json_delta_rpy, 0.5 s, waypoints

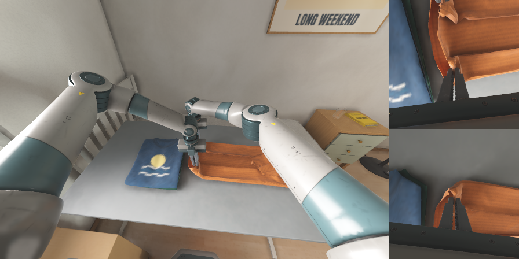R 724 42 68, 0 -11 -99, -1 -99 11, 6. L 555 43 69, 0 -11 -99, 0 -99 11, 6. Base. Camera 141 8 665, 76 7 -65, 9 -100 0

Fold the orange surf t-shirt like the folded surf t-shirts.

{"right": {"position": {"x": 0.7, "y": 31.9, "z": -41.5}, "rotation": {"roll": -2.8, "pitch": 0.3, "yaw": 0.0}, "grip": 0.06}, "left": {"position": {"x": -0.3, "y": 30.3, "z": -41.8}, "rotation": {"roll": -2.9, "pitch": -0.1, "yaw": 0.0}, "grip": 0.06}, "base": {"forward": 0.1, "left": 0.0, "turn_left": 0.0}}
